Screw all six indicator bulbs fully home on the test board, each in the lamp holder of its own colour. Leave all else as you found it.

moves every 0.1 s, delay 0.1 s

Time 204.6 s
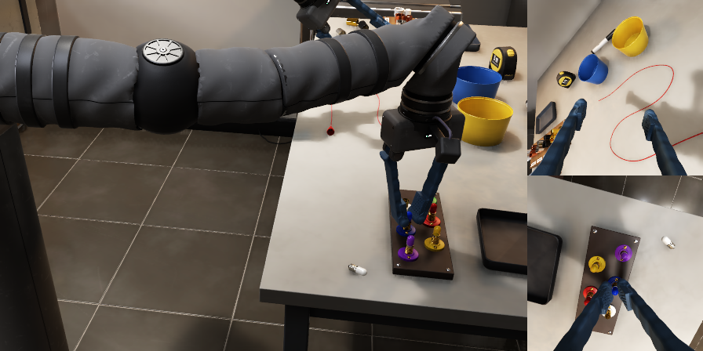C532 R553629425501600500400501498008e473564397 L558605534574567509447565446090e458567593

R500500500501569500500e500495497
R500500500502569500500e500496499
R500500501501568500500
R500500501502568500500
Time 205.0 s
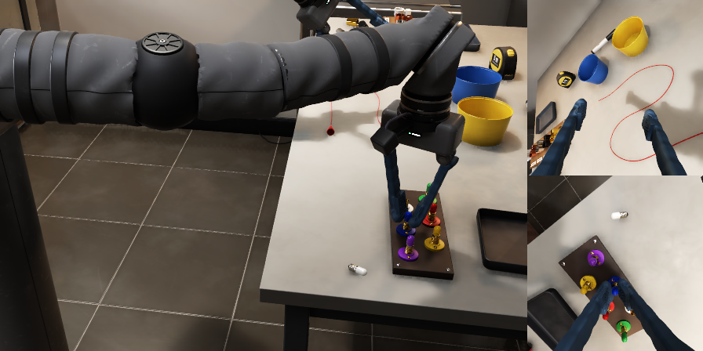C532 R553629425502600500424501565008e473563397 L558605534574567509447565446090e458567593

R500500500501568500500
R500500500502569500500
R500500500501569500500
R500500500501569500500
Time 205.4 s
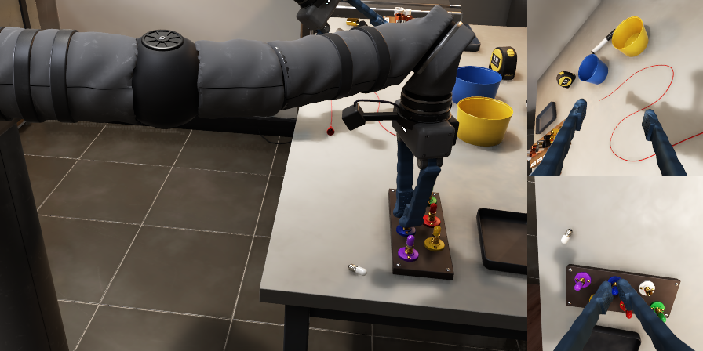C532 R553629425501600500507500600008e473562397 L558605534574567509447565446090e458567593

R500500500501569500500e500494499
R501500500502569500500
R501500500502569500500
R500500500501569500500
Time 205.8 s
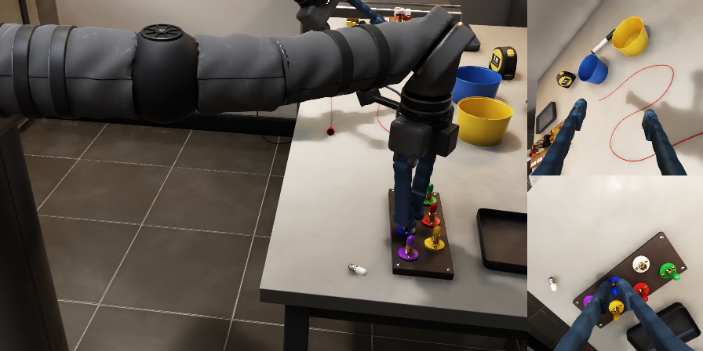C532 R553629425502600500572499570008e473561396 L558605534574567509447565446090e458567593

R500500501501569500500
R500500500501565500511
R500500500501546500500
R500500500501524500500
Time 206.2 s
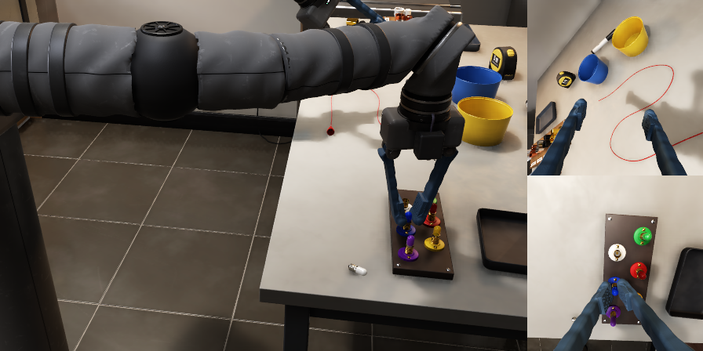C532 R553629425502600500600498497008e473560396 L558605534574567509447565446090e458567593

R500500500
hold
hold
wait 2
R499493499499493500505
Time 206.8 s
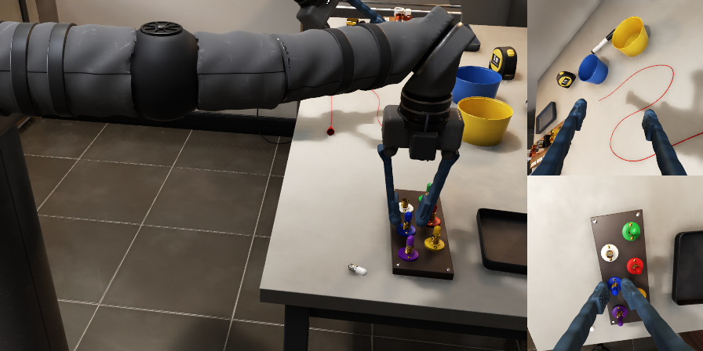C532 R553629425502600501599498485019e473560396 L558605534574567509447565446090e458567593

R498487498499484500500e500490492
R496483496500471500500
R494486493501460501500
R492489492502450502500
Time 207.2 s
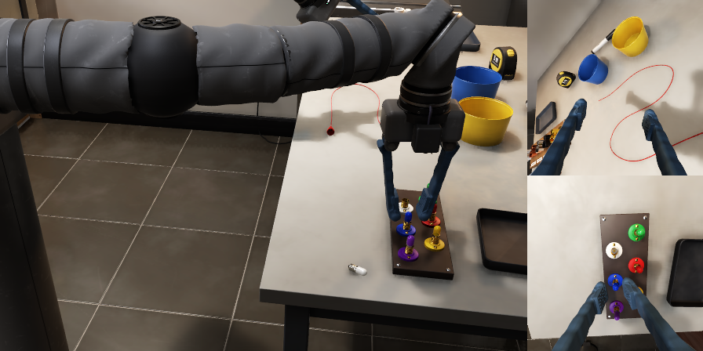C532 R552625424502600500600498501024e473558394 L558605534574567509447565446090e458567593

R490492491502443503500
R490494491503440503500
R490496491504439503500
R490498491505439503500
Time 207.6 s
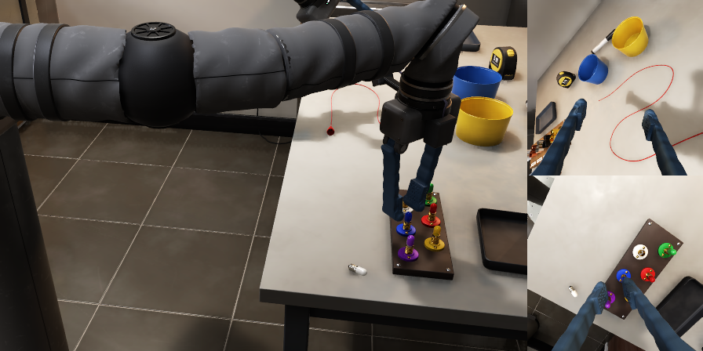C532 R549622421499600503579499561024e473558388 L558605534574567509447565446090e458567593

R489500491506439503500
R489500491508439502500
R489501491509439502500e499505495
R490501491510439501500
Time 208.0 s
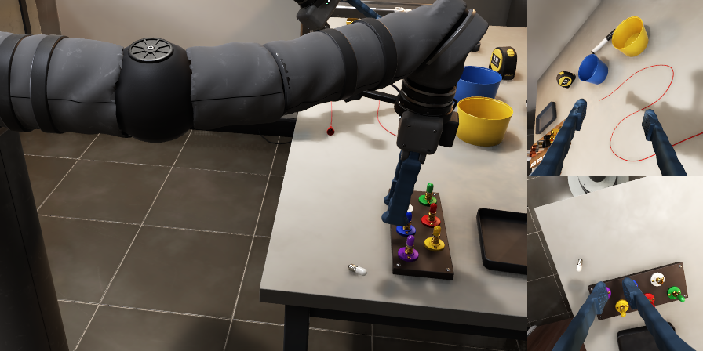C532 R545621418492599507517495598024e472561385 L558605534574567509447565446090e458567593

R490501491511439500500
R490502491512440500500
R489503491513440499500
R489504491514440499500
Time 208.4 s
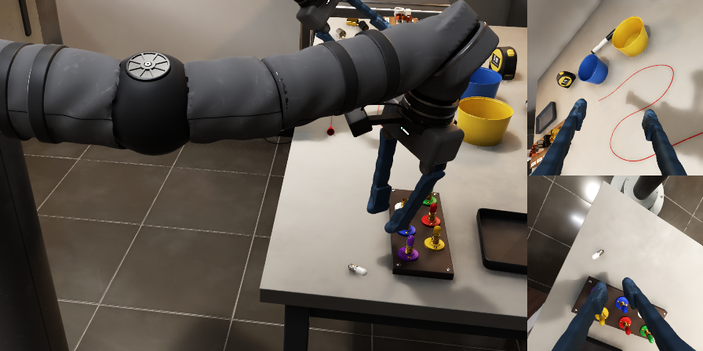C532 R541622415484598512440481577024e472564383 L558605534574567509447565446090e458567593

R490504491516440498500
R490505491517441498500
R490505491518441497500
R489506491519442496500
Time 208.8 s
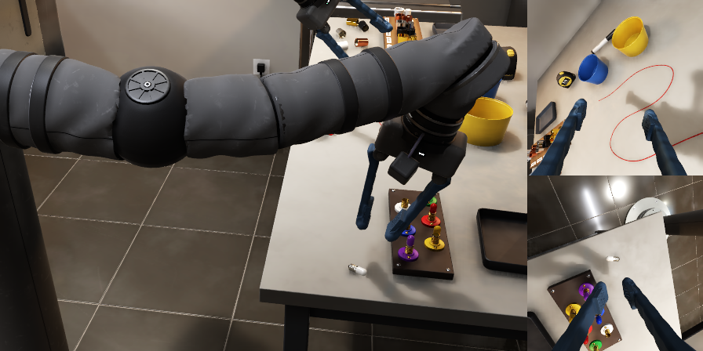C532 R538623412476596517404474514024e472567384 L558605534574567509447565446090e458567593

R489507490520443495500
R489508491521445495500
R489509491520448495500
R491512492517457495500
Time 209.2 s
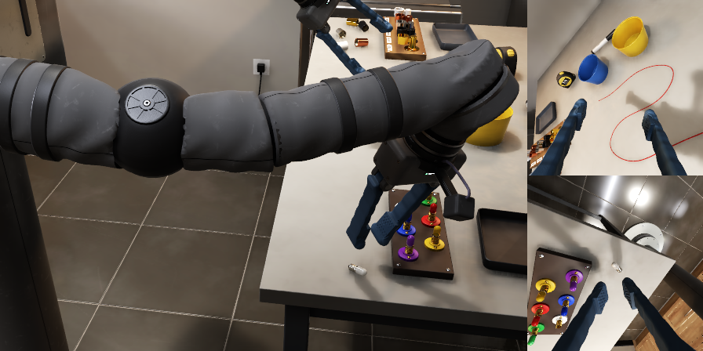C532 R534625409470593521414483452024e471570383 L558605534574567509447565446090e458567593

R493513493514468496500
R495510496508482498500
R498505498504492499500
hold
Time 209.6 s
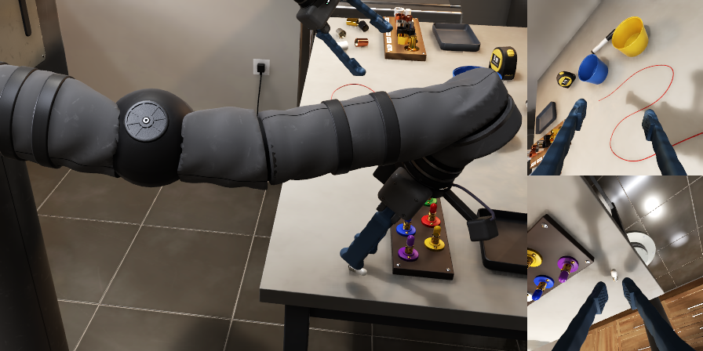C532 R531630406465591524443500418024e471573384 L558605534574567509447565446090e458567593

hold
R500500500
hold
hold
R500507500
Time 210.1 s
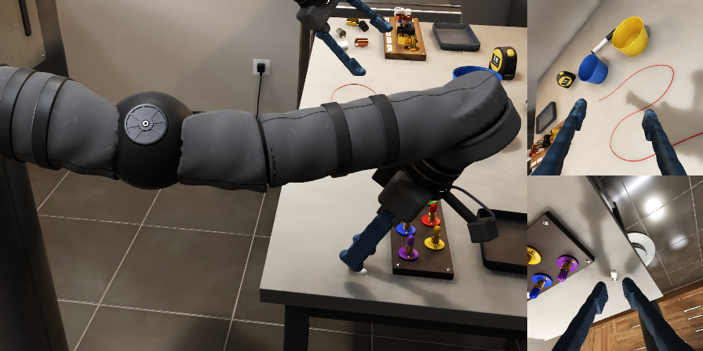C532 R531630406465591524444500417024e471573384 L558605534574567509447565446090e458567593

R500513500500499500500
R499516500
R500513500
R500509499
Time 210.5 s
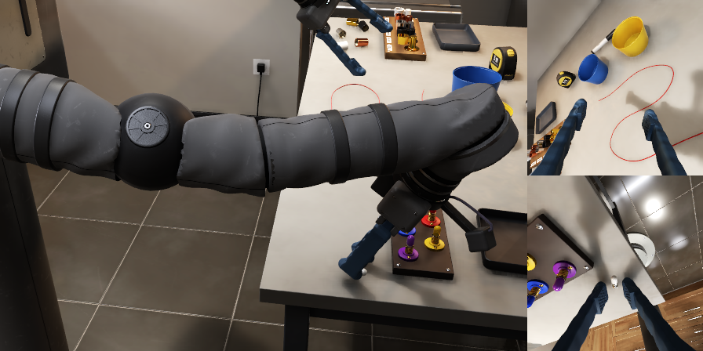C532 R531634406465591523444500417024e471575385 L558605534574567509447565446090e458567593

R500505500
R500503500
hold
hold
R500502500500500500490
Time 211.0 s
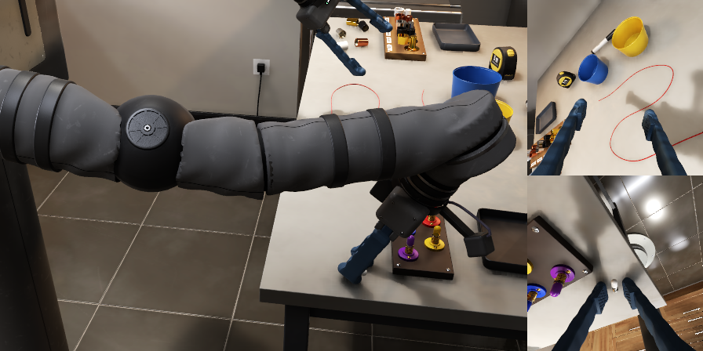C532 R531635406465591523444500417024e471575385 L558605534574567509447565446090e458567593

R500502500500500500490
R500502500500500500490
R500502499500500500490
R500502499500500500493
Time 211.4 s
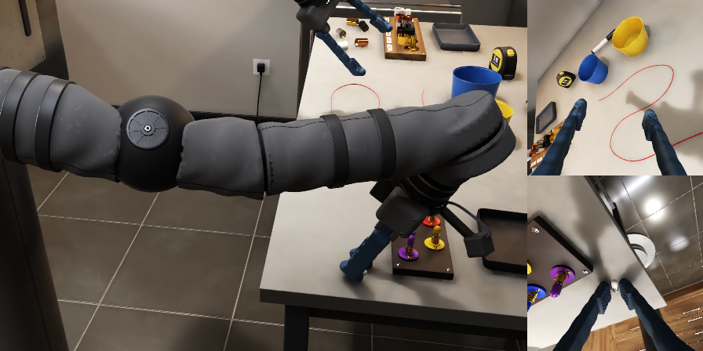C532 R531635406465591523444500417010e471575385 L558605534574567509447565446090e458567593

hold
hold
R500501500
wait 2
R502493502
R504486506500500499500
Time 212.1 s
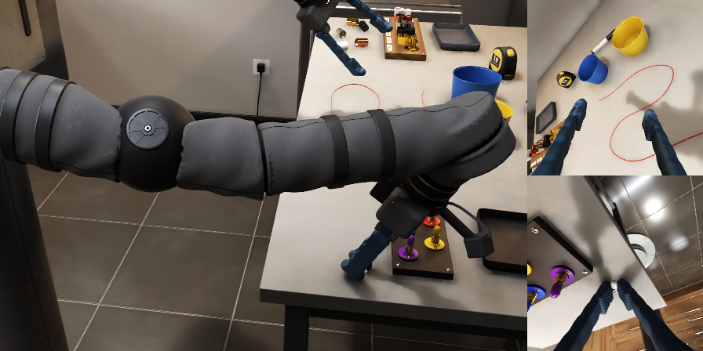C532 R531635406465591523444500417008e471575385 L558605534574567509447565446090e458567593

R509480514504496492500
R512480520508492485500
R515483523512488476500e486532462
R517486526514485470500
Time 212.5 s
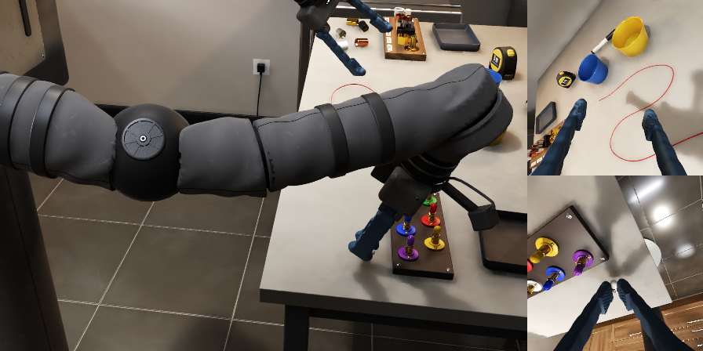C532 R535628412477593527452514413008e469579379 L558605533574567509447565446090e458567593

R518489526513482465500
R518490526512481462500
R518491524509482460500
R517493524507483459500
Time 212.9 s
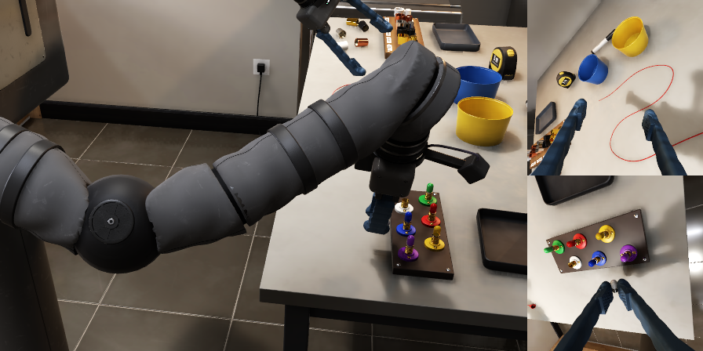C532 R542625421512592538485540409008e460595371 L558605534574567509447565446090e458567593

R517494523503484459500
R517495523501484458500
R517495522498486458500
R516497521495487457500
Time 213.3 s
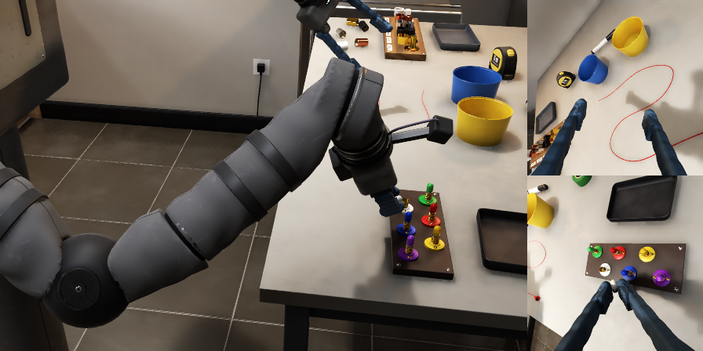C532 R548623429546577544523538410008e450612372 L558605534574567509447565446090e458567593

R515497521493490458500e464541509
R514499521491492459500e465537510
R513502519492495465500e471528505
R511507516493497473500e479516496
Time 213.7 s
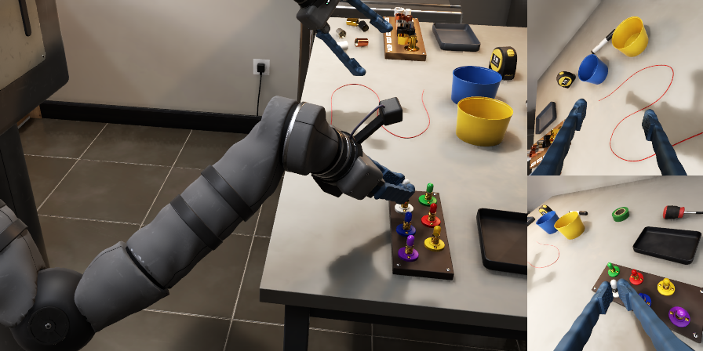C532 R553622436573553544545511411008e438625374 L558605534574567509447565446090e458567593

R507508510495498483500e488507493
hold
hold
R500501501
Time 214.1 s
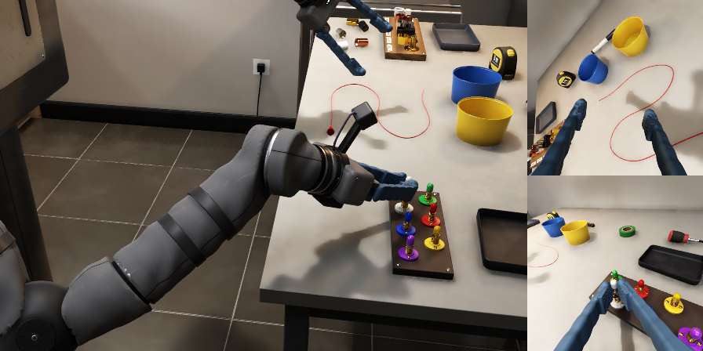C532 R555624438579544543547500412008e436626373 L558605534574567509447565446090e458567593

hold
hold
hold
R500504500e499500496
R500508500501500500500e498499493
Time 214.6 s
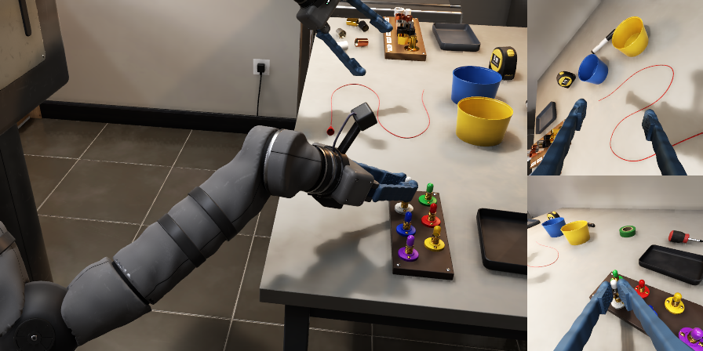C532 R555624438579543543547500412008e436627373 L558605534574567509447565446090e458567593

R500510499e499498490
R500508499e500497490
R500506500e501495490
R500504500500500499514e502495491
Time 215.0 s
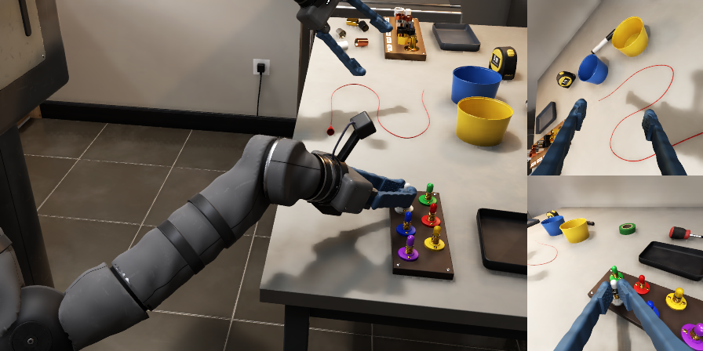C532 R555627438579543543547501412008e435626369 L558605534574567509447565446090e458567593

R500503500e502496494
R500501500500500500500
hold
hold
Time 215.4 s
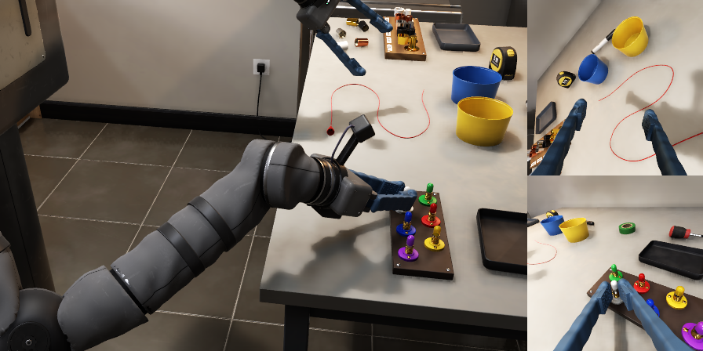C532 R555628438580543543547501412022e436625368 L558605534574567509447565446090e458567593

hold
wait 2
R500499500496500506500
R500498500493500513500
R500496501489501519500
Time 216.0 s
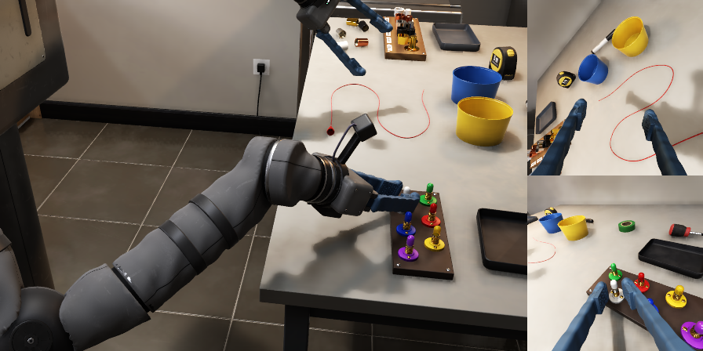C532 R555628438577549541547501412022e439622368 L558605534574567509447565446090e458567593

R500497500486501523500
R500497500485501525500
R500497500484501527500
R500498500484501527500
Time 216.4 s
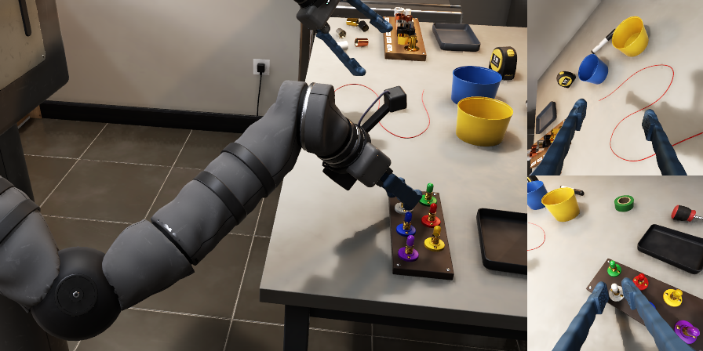C532 R555627438559574531546500411022e453609373 L558605534574567509447565446090e458567593

R500498500484500527500
R500500500482496526500
R501499500482493524500
R500500500484494522500
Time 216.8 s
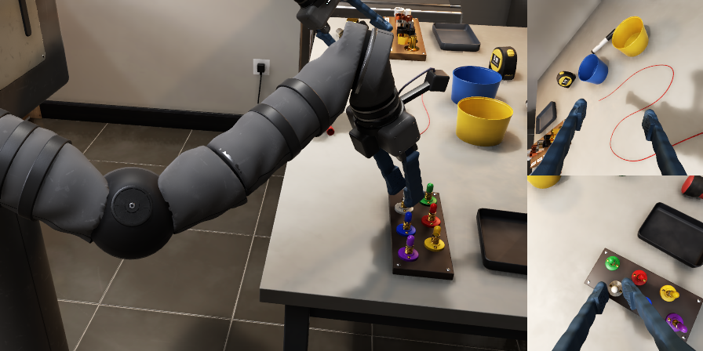C532 R555627438535592518548498412022e464595382 L558605534574567509447565446090e458567593

R500500500487497519500
R500501500489500516478
R499501500492501511500
R499501499496501506500
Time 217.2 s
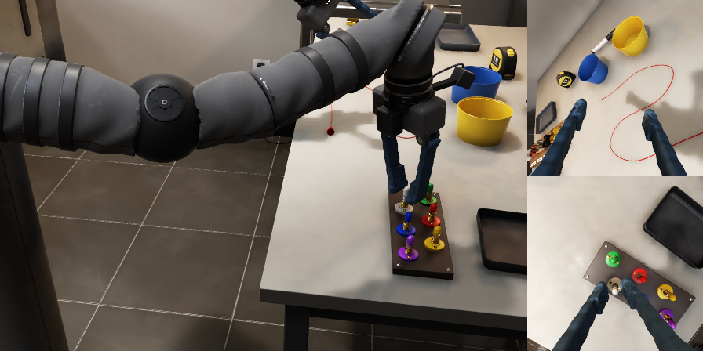C532 R556627439512599504552498415022e471576401 L558605534574567509447565446090e458567593

hold
hold
hold
hold
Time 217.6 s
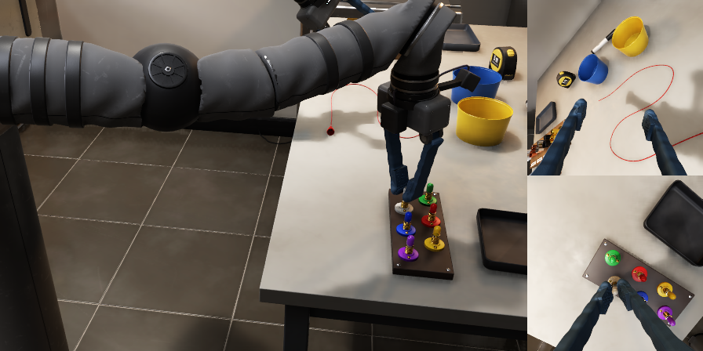C532 R555627438509600502552498415008e472569408 L558605534574567509447565446090e458567593

hold
R500500500501523501500
R500500500504546501500
R500501500505563501500
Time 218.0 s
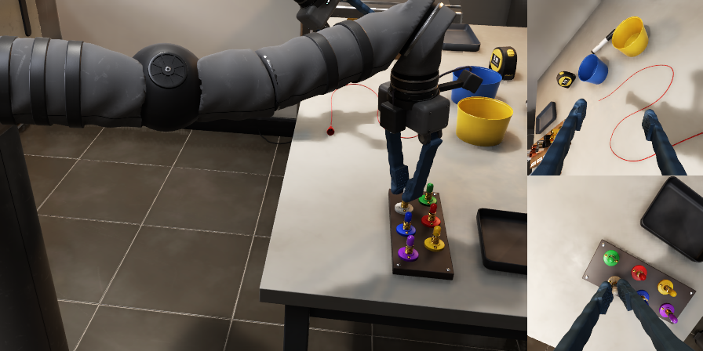C532 R555627438508600502540499408008e472569408 L558605534574567509447565446090e458567593

R500501500506567501500
R500501501506568502500
R500501501506569502500
R500501501506569502500
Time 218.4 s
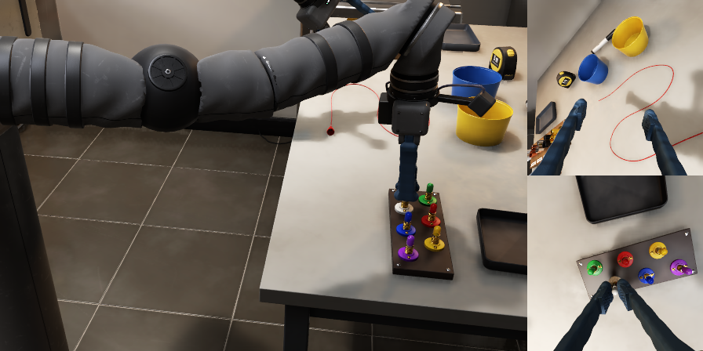C532 R555627438508600502462505408008e472570408 L558605534574567509447565446090e458567593

R500500501506569501500
R500500501506568501500
R500500500506568501500
R500500500506568501500
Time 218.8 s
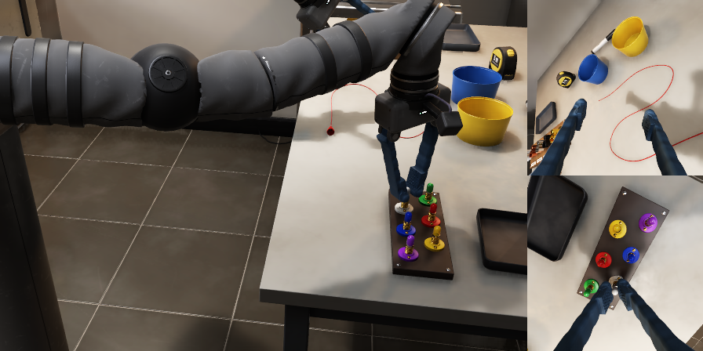C532 R555627438508600502406508467008e472570409 L558605533574567509447565446090e458567593

R500500500506568501500
R500500501506568501500
R500500501506569501500e500499498
R500500501506569501500
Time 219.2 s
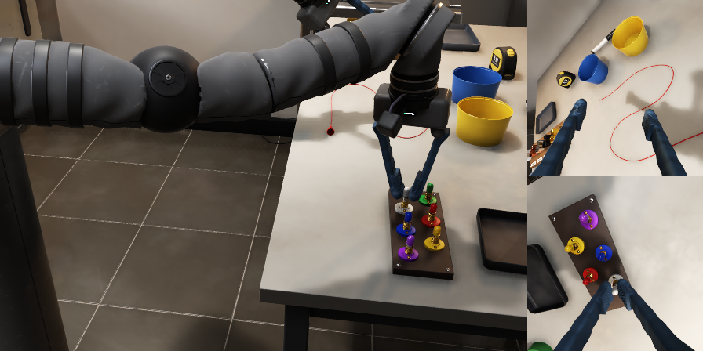C532 R555627438509600501418506556008e471571410 L558605534574567509447565446090e458567593

R500501500507569501500
R500501500507568501500
R500500500507568502500
R500500500506568502500
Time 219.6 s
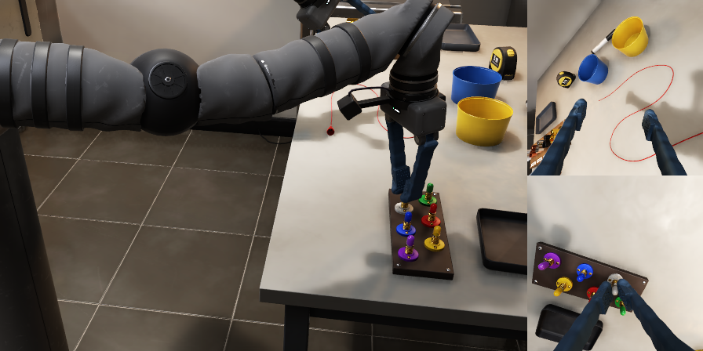C532 R555627438509600502486499599008e471571409 L558605534574567509447565446090e458567593

R500500501506568502500
R500500501506568501500
R500500501507569501500
R500500501507569501500
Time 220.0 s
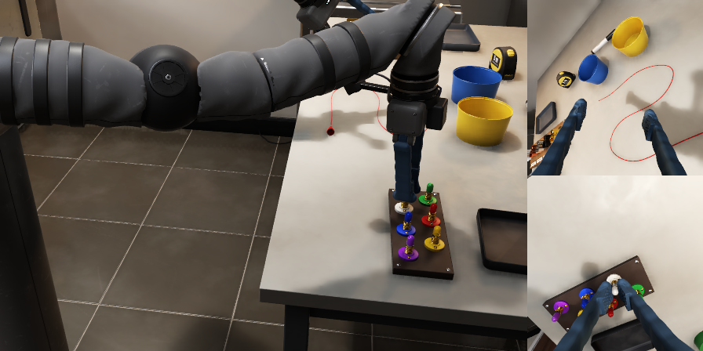C532 R555627438508600501563494577008e471571410 L558605534574567509447565446090e458567593

R500501501506569501500
R500501501506568501500
R500501501506564501510e500501498
R500500501505545501508
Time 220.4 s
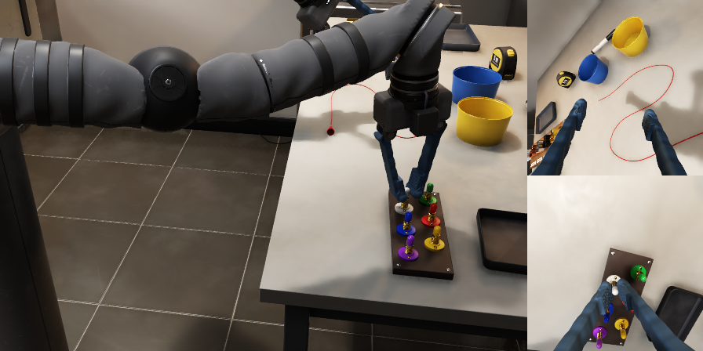C532 R555627438508600501599491515008e471571411 L558605534574567509447565446090e458567593

R500500500503523500500
R500500500501507500500
hold
hold
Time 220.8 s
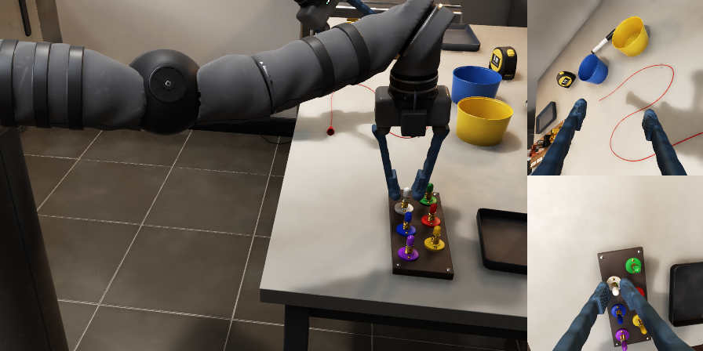C532 R555627439509600502599492485016e471572410 L558605534574567509447565446090e458567593

R500500500499496500500
R500500500498477499500
R500500500496455499500
R500501500495438499500
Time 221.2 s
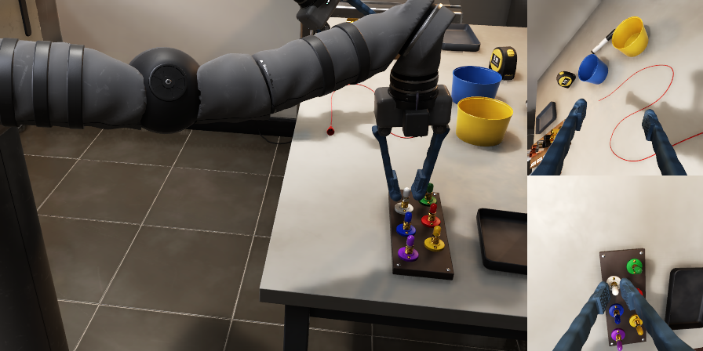C532 R555627439509600502599491508016e471572410 L558605534574567509447565446090e458567593

R500500500494433499500
R500500500494432498500
R500500500494432498500
R500500499494432499500
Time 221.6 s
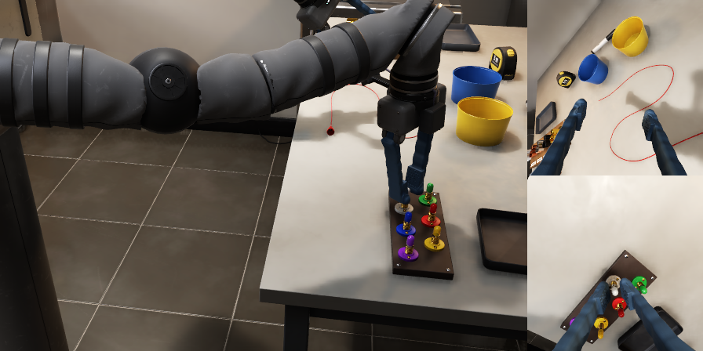C532 R555627439509600502570492571016e471571410 L558605534574567509447565446090e458567593

R500500500494431499500
R500500500494431499500
R500500500494431499500
R500500500494432499500
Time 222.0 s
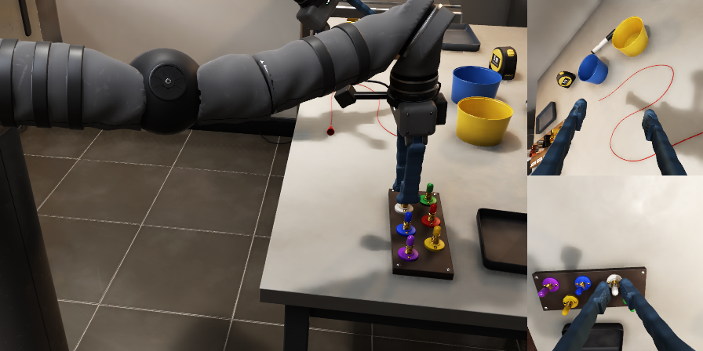C532 R555627438509600502494499600016e471571410 L558605534574567509447565446090e458567593

R500499501494432499500
R500500500495432498500
R500500500495432498500e501498495
R500500500494432498500
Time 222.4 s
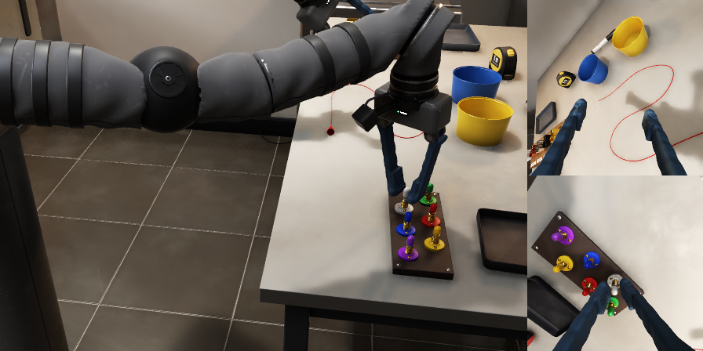C532 R555627439509600502422505563016e471571410 L558605534574567509447565446090e458567593

R500500500494431498500
R500500500494431499500
R500500499494431499500
R501500500494432499500
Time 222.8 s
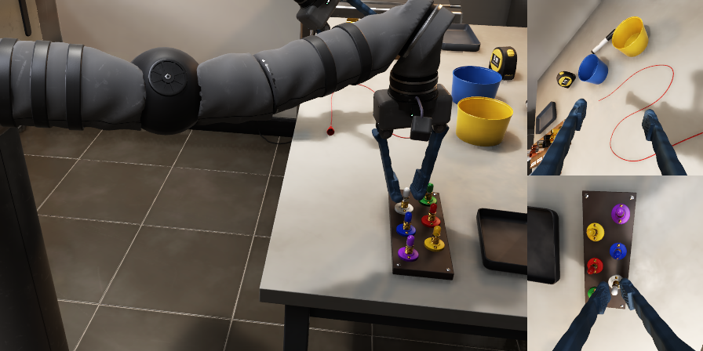C532 R555627438508600502404509474016e472570409 L558605534574567509447565446090e458567593

R500500500494432498500
R500500500494432498500
R500500500494432498500
R500500500494431498500
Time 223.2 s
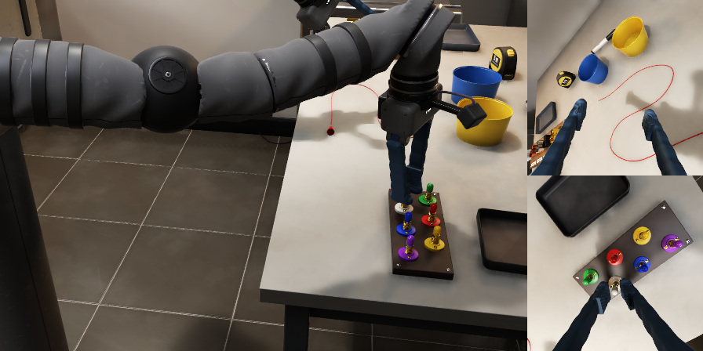C532 R555627438509600502445506417016e472570409 L558605534574567509447565446090e458567593

R500500500494431499500
R500500500494431499500
R501500500495436499500
R500500501497455499500
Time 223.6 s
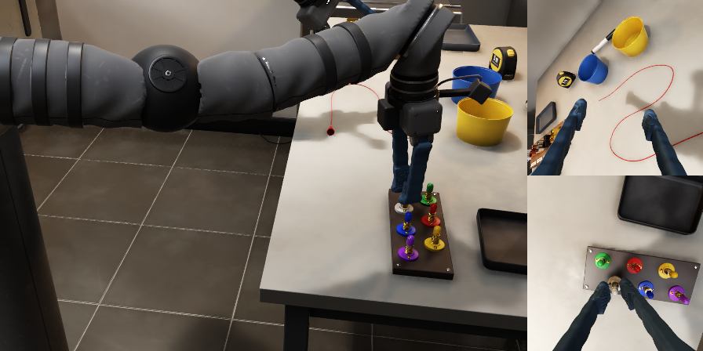C532 R555627438508600502525499403016e472570409 L558605534574567509447565446090e458567593

R500500500498477499500
hold
R500500500500499500484
hold
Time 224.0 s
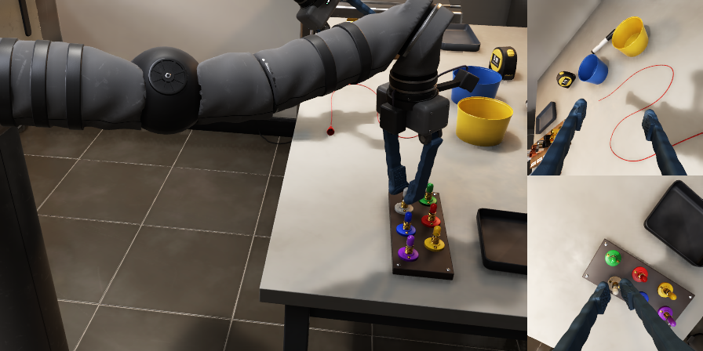C532 R555627439509600502552497415016e472571408 L558605534574567509447565446090e458567593

hold
hold
hold
R500500500
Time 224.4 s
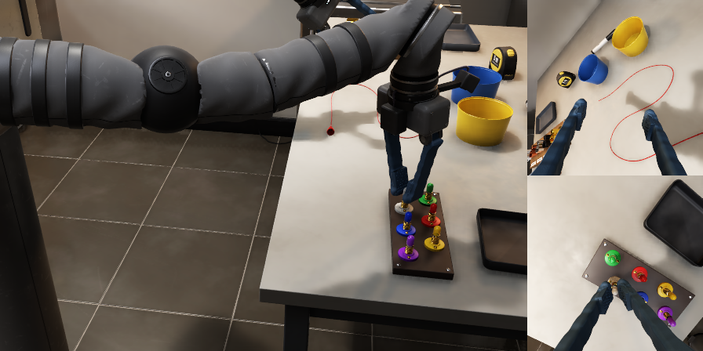C532 R555627438509600502552497415008e472570409 L558605534574567509447565446090e458567593

hold
hold
R500500500502523500500
R500500500504546501500e501498499
R500500500505563501500e501497499
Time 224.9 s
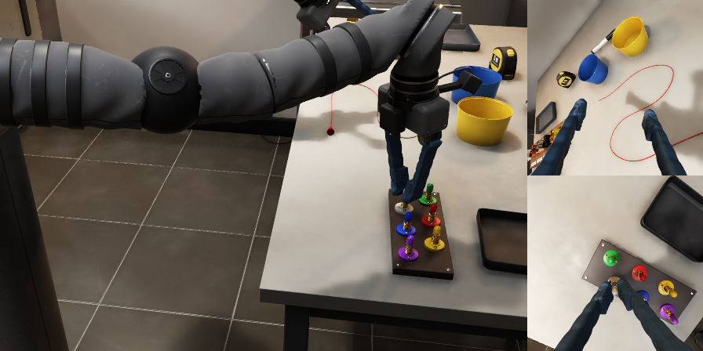C532 R555627438509600502540498408008e472570408 L558605534574567509447565446090e458567593

R500500500506567502500
R500500501506568501500
R500500501506569501500
R500500501506569501500
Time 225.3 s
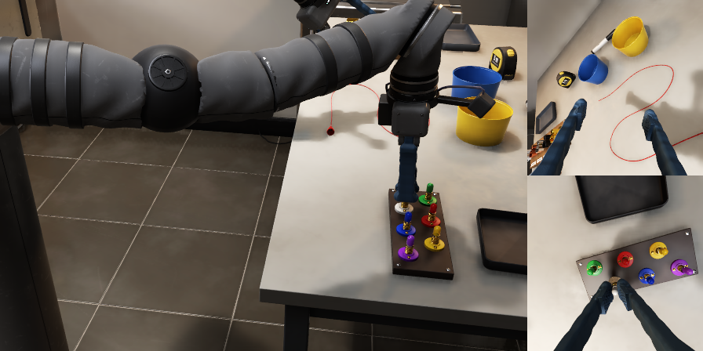C532 R555627438509600502452506412008e472570408 L558605534574567509447565446090e458567593

R500500501506569502500
R500500500507568501500
R500500500507568501500
R500500500506568501500
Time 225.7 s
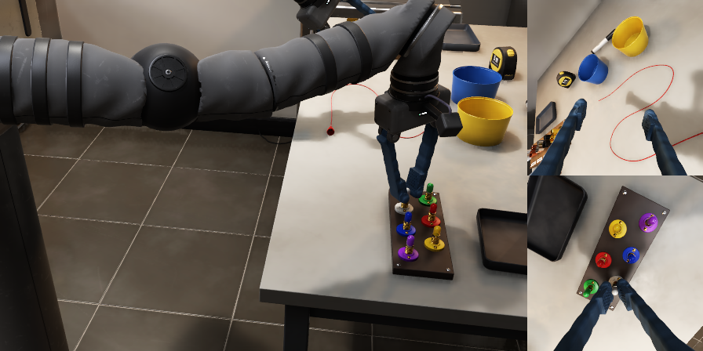C532 R555627438509600502406509467008e472570409 L558605534574567509447565446090e458567593

R500500500506568502500
R500500500506569502500
R500500500506569501500
R500500500506568501500e500500498
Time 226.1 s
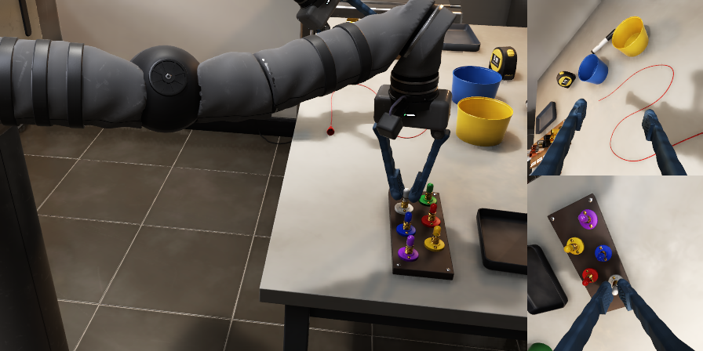C532 R555627438508600502412506548008e471571410 L558605534574567509447565446090e458567593

R500500500506568501500
R500500500506568502500
R500500500506569502500
R500500501506569502500
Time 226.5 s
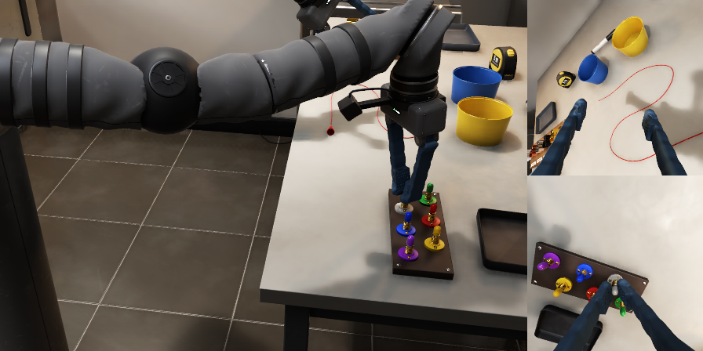C532 R555628438509600502476500597008e471571409 L558605534574567509447565446090e458567593

R500500501506568501500
R500500501506568501500
R500500501507568501500
R500500501507569501500
